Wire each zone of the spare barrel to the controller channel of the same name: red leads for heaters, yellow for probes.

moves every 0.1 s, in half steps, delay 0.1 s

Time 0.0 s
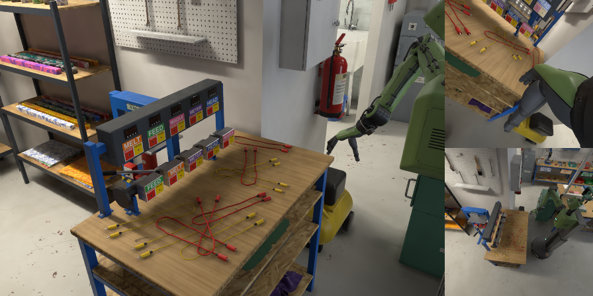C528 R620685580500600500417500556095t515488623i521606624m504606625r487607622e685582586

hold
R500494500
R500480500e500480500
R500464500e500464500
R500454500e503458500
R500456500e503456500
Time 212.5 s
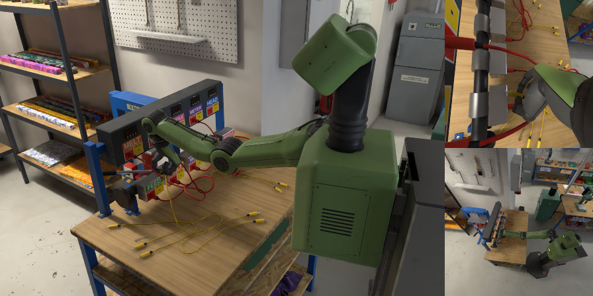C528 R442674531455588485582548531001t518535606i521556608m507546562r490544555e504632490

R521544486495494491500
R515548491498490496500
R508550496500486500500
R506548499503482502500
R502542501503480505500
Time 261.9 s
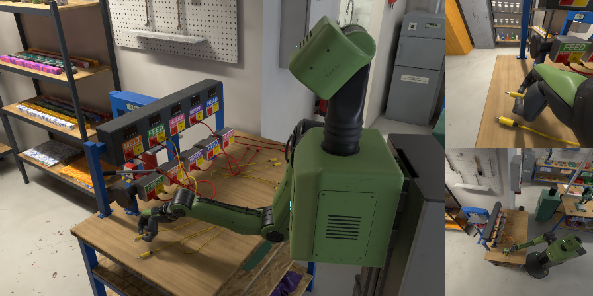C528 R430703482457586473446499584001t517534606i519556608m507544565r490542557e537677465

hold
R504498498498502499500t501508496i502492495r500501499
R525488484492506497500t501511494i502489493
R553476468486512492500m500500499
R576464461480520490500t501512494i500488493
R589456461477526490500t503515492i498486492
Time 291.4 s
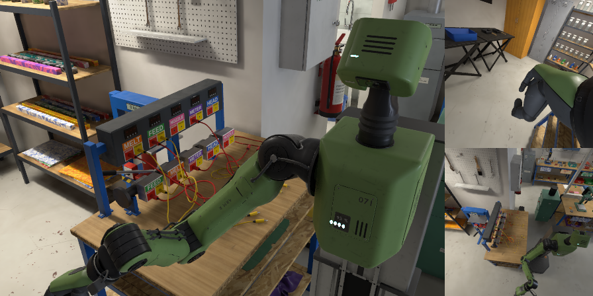C528 R423655371480594472407490535009t517530606i518565608m507543574r490540566e475658428

B432500501
B431500500
B429500500
B429500500
B429500501
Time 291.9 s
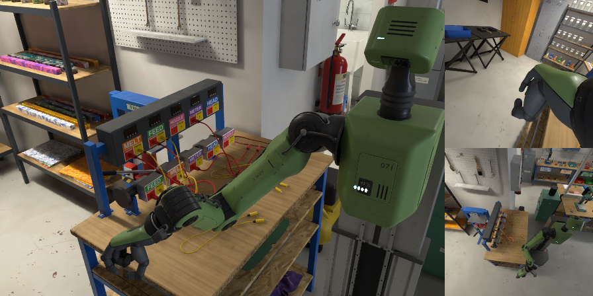C528 R445655400480594472407490535009t517530606i518565608m507543574r490540566e496658457

B432500501
B436500500
B441500500
B447500500
B453500501
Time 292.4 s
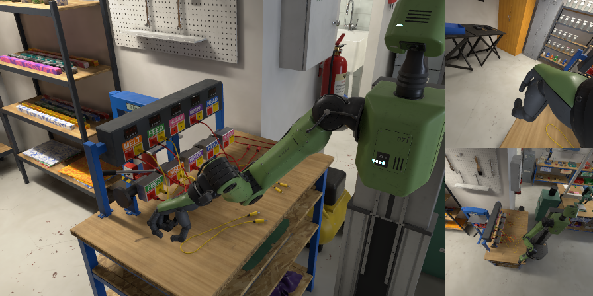C528 R463655426480594472407490534009t517530606i518565608m507543574r490540566e516658486

B461500500
B470500500
B479500500
B488500500
B496500499
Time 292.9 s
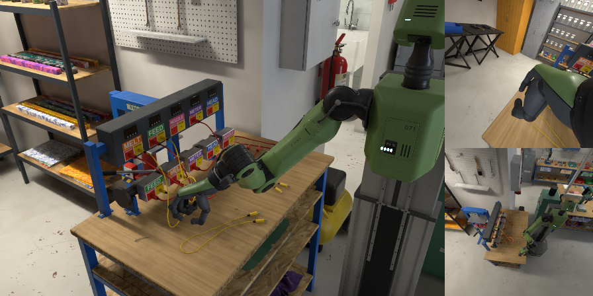C528 R474655441480594472407490534009t517530606i518565608m507543574r490540566e528658501

B500500494
B501500486
B501500477
R502498504 B500500469
B500500462
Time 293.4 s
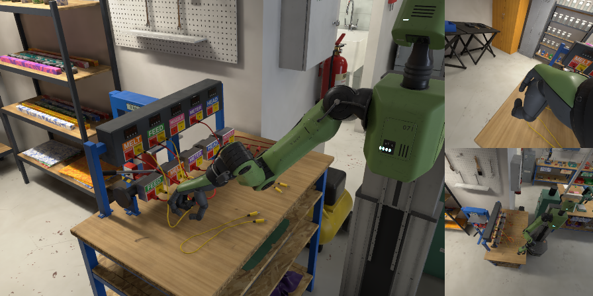C528 R472655449479594473408490539009t517530606i518565608m507543574r490540566e529658505

R500500503 B500500455
B500500448
R500500500500500500500 B500500441
B500500436
B500500431
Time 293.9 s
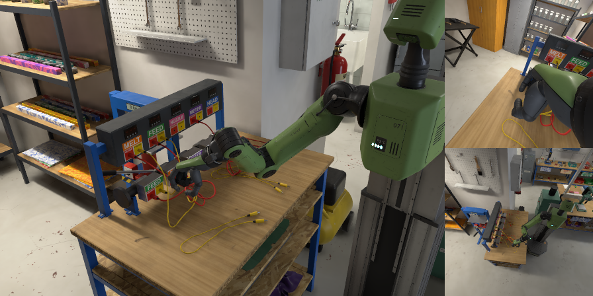C528 R468655479474594478417490555009t517530606i518565608m507543574r490540566e533658523

R500500500 B500500427
B500500422
R500500503 B500500420
R502500501500502500500 B500500417
B500500416
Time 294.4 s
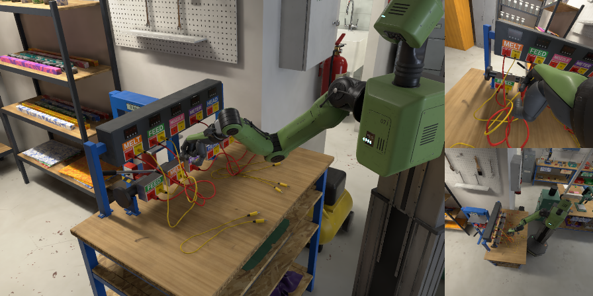C528 R470655521469594485433490574009t517530606i518565608m507543574r490540566e546658549

B500500414
B500500413
B500500414
B500500416
B500500418
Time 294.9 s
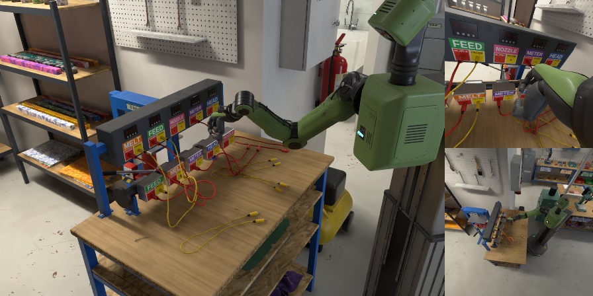C528 R490655574466594496463491592009t517530606i518565608m507543574r490540566e568658573

B500500421
B500500425
B500500429
B500500434
B500500439
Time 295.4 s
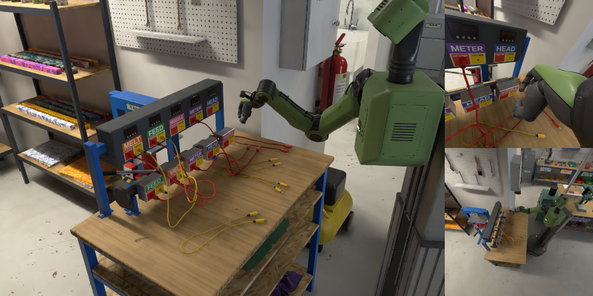C528 R516655607466594505487491599009t517530606i518565608m507543574r490540566e594658588

B500500445
B500500452
B500500459
B500500467
R498500499 B500500474
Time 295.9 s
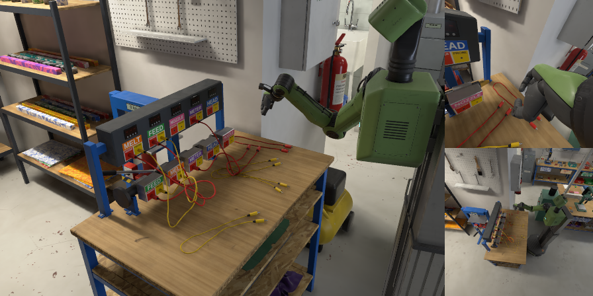C528 R543655628467594512508491599009t517530606i518565608m507543574r490540566e614658593

R498500499500498500500 B500500482
R497498498 B500500490
hold
hold
R500500500
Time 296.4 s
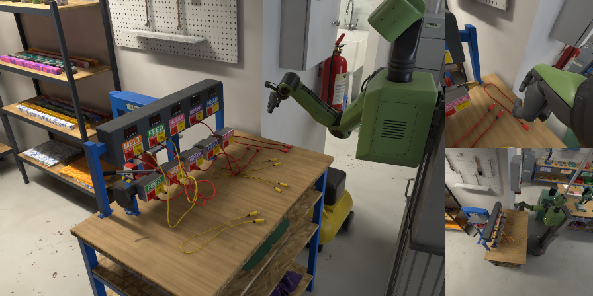C528 R549655632468594513512490599009t517530606i518565608m507543574r490540566e620658594

hold
hold
R481516488499486494500t500498500i499501500
R462532478499470489500
R448546469500458484500
R441552464501454483500
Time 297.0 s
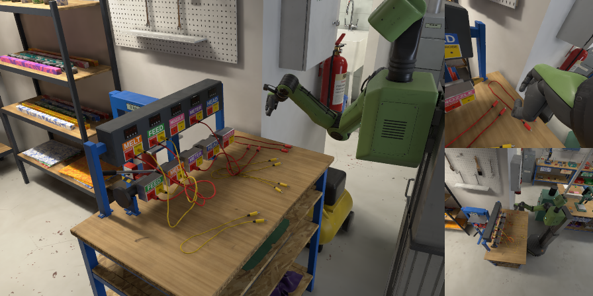C528 R545658630470595509501491600010t517528606i517565608m507543574r490540566e618660591

R441554462502452481500
R441554462504452482500
R441556459505452484500
R439558458505452484500
R440558456505452484500
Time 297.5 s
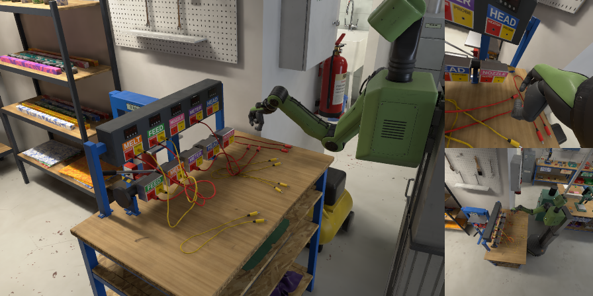C528 R531673620485599502458492590011t517528606i517566608m507543574r490540566e610667580

R442558454506452482500
R443560450506452482500
R444558448507452485500
R450550453507458488500
R461540462506468489500
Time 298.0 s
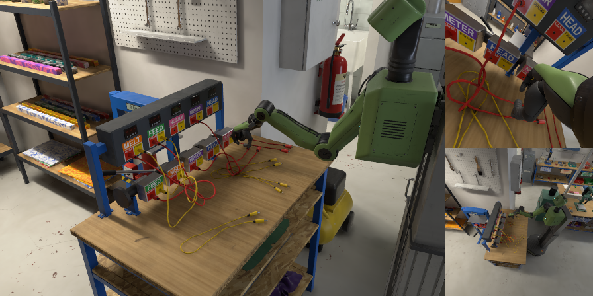C528 R516688608500600504422497563011t517528606i517566608m507543574r490540566e599669568

R479522478502482494500
R493506492501494498500
R500500497
hold
hold
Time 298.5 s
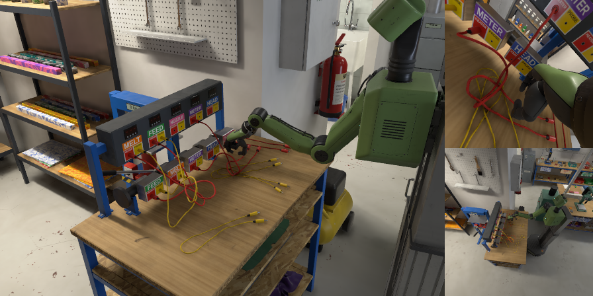C528 R511694603504600506413500550011t517528606i517566608m507543574r490540566e596669564

hold
hold
R502498501
hold
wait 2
R500514500
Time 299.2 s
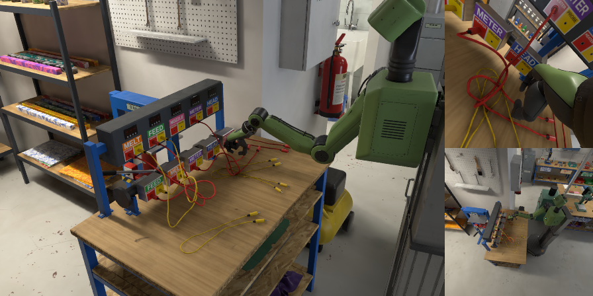C528 R511694603504600506414500550011t517528606i517566608m507543574r490540566e596669564

R498528499
R497538498
R496540499499500502500
R497538498
R498530499
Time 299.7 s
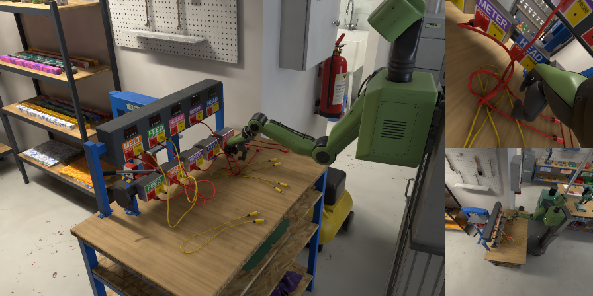C528 R511701603503600506413500550011t517528606i517566608m507543574r490540566e597670563

R500516500
hold
hold
hold
Rt501505500i501495500
hold
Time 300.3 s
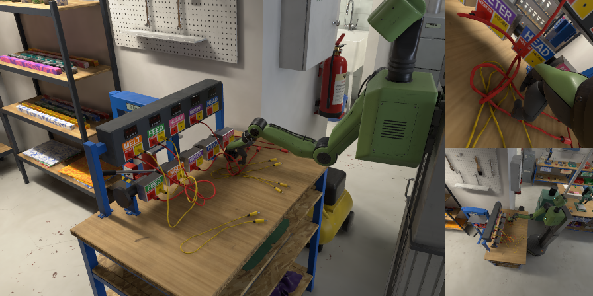C528 R511705603503600505413500550011t517528606i517566608m507543574r490540566e597671562

Ri500495500
Rt500502500i500495500
Ri501495500
Rt500502500i501495500
Rt500503500i501495500
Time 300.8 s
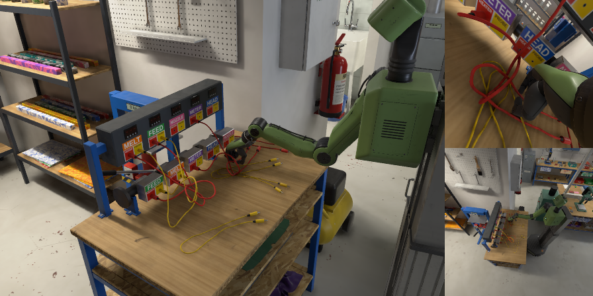C528 R511705603503600505413500550002t518533606i518558608m507543574r490540566e597671562

Rt500503500i500495500
Rt500503500i500495499
Rt500504500i501495499
Ri501495498
Rt500500499i500498499
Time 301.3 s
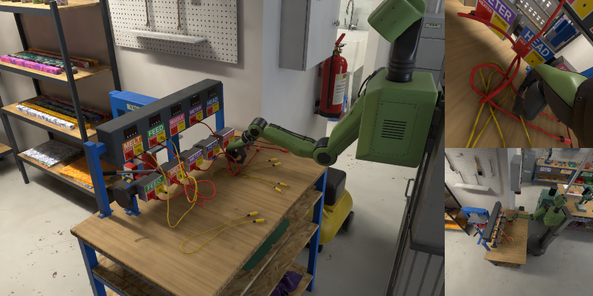C528 R511705603503600505413500550000t518536607i519553609m507543574r490540566e597671562

Rt500504497i501495496
Rt501507496i502492495m500500497r500500497
Rt501510495i502491494
Rm500500497r500500497
R510500500m500500497r500500497
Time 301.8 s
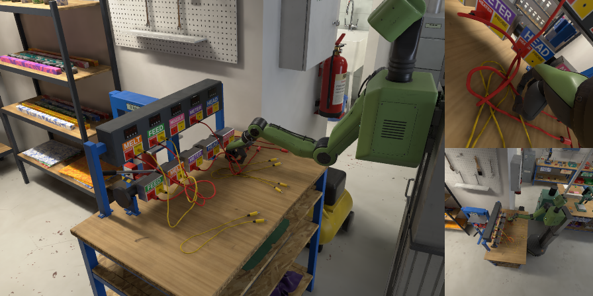C528 R511705603503600505413500550000t518537606i520551608m507543571r490540563e597671562

R530496503503502500500t500508496m500500497
R549494505504502498500m500500497r500500497
R562492502505502497500m500500497r500501497
R565488495505500497500m500500497
R564486489508498496500m500500497r500501498
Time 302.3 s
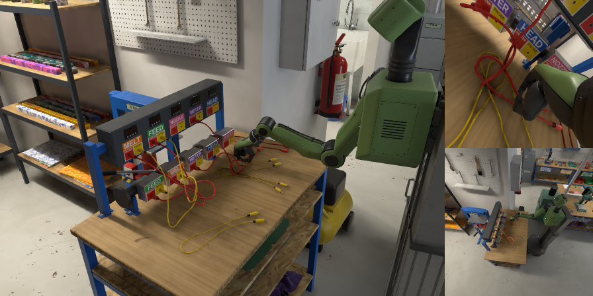C528 R521703603505600509414499551000t518537606i519551608m507543567r490541559e605674563

R564486484509494495500m500500497r500501498
R562486480511490496500m500501498
R562488475514484495500r500501499
R561492471516478495500m500501499r500501499
R557498473518474494500
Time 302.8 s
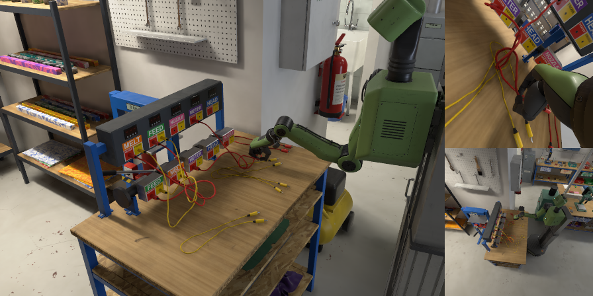C528 R538700599506598520410497543000t518537606i519551608m507544563r490542556e621678561

R550504475521470493500
R541508476522468494500
R537508478522468494500
R533510480521470493500
R530514481521470493500
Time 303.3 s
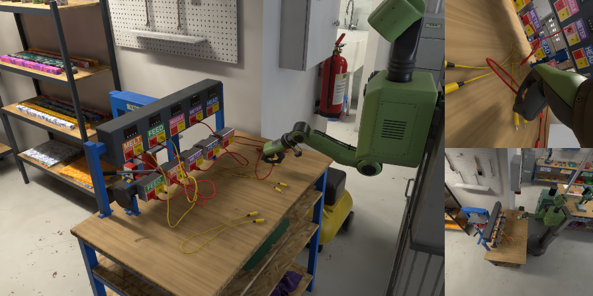C528 R549700594503592538402496518000t518537606i519551608m507545563r490543556e638680556

R530522481522470494500
R530530481521470496500
R528536484518474496500
R521538489514480498500
R513532493508488499500
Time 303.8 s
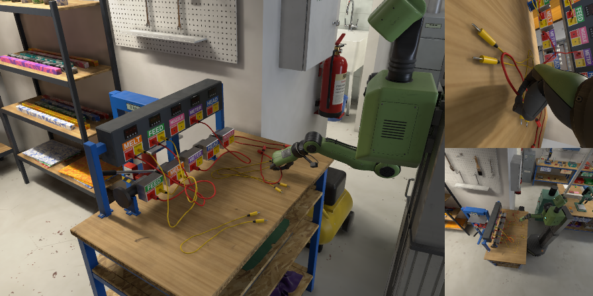C528 R557706590495583555400500491000t518537606i519551608m507545563r490543556e652679551

hold
hold
R498500499
hold
hold
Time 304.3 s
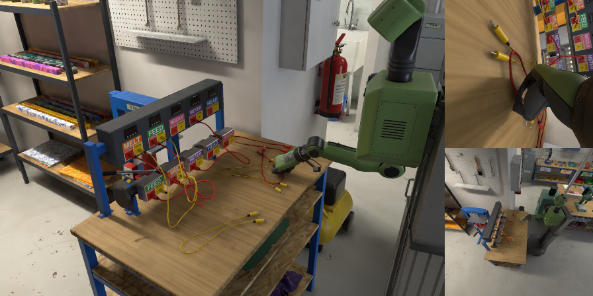C528 R559710589492581558401500486000t518537606i519551608m507545563r490543556e656678549

hold
hold
R494490518502504501500
R487482536502506501500
R481484551503508500500
R474490559504510501500
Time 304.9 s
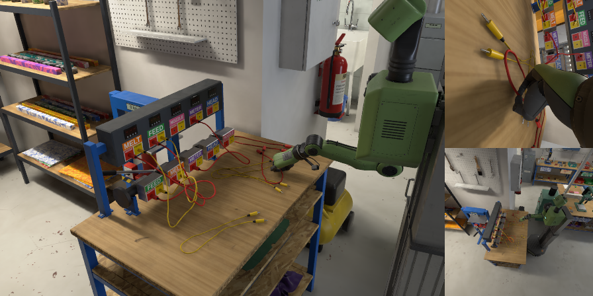C528 R557708593493581558401500488000t518537606i519551608m507545563r490543556e654678552

R472494562504510501500
R472494562504508501500
R474496563504508501500
R474496566504508501500
R475496567504508501500
